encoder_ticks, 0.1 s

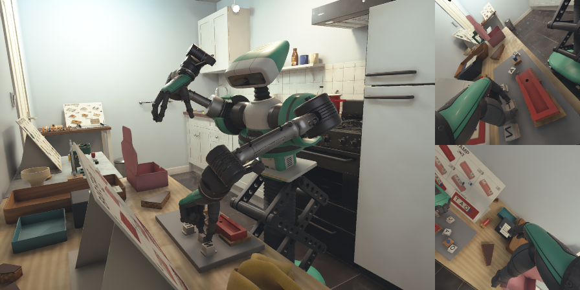R joints 129 19 -81 95 -98 97 -106, 496 31 290, 0 0 -100, 100 0 0, 96, tips 15 -12 123, 21 106 124, 4 106 125, -13 107 122, -28 104 102. L joints -62 135 51 53 156 -80 -100, 592 327 37, 0 -4 -100, 2 100 -4, 8, tips 15 -30 125, 15 -64 126, 6 -43 74, -10 -40 66, -21 -39 60. Torso joints 180. Base. Camera 931 864 371, -57 -80 -19, -81 59 -4
3521,2267,1131,3127,929,3150,846,96,15,-12,123,21,106,124,4,106,125,-13,107,122,-28,104,102,1343,3581,2628,2646,3825,1140,910,8,15,-30,125,15,-64,126,6,-43,74,-10,-40,66,-21,-39,60,180,0,0,2048

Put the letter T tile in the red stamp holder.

3521,2267,1131,3127,929,3151,846,96,15,-12,123,21,106,124,4,106,125,-13,107,122,-28,104,102,1343,3581,2628,2647,3825,1140,910,0,17,-49,118,18,-46,119,6,-43,71,-10,-40,63,-21,-39,57,180,0,0,2048
